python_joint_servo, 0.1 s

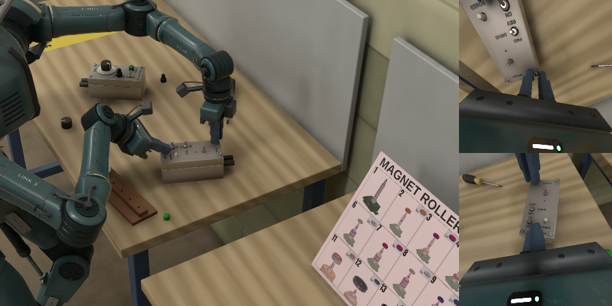R joints 67 17 -88 118 -157 77 70, 432 80 82, 64 40 -66, 53 -85 0, 0. L joints 85 26 -86 74 -95 90 -147, 554 142 81, 0 0 -100, 25 97 0, 13. Torso joints 398. Base. Camera 687 -1362 1247, -5 78 -63, 100 8 2
right.servo_j([1.166, 0.299, -1.533, 2.053, -2.747, 1.343, 1.221])
right.gripper.move(0.000)
left.servo_j([1.485, 0.458, -1.509, 1.285, -1.654, 1.574, -2.571])
left.gripper.move(0.013)
torso.move(0.398)
base.move(0.000, 0.000, 0.000)

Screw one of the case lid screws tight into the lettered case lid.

right.servo_j([1.160, 0.298, -1.540, 2.038, -2.735, 1.339, 1.217])
left.servo_j([1.477, 0.456, -1.497, 1.283, -1.663, 1.582, -2.085])
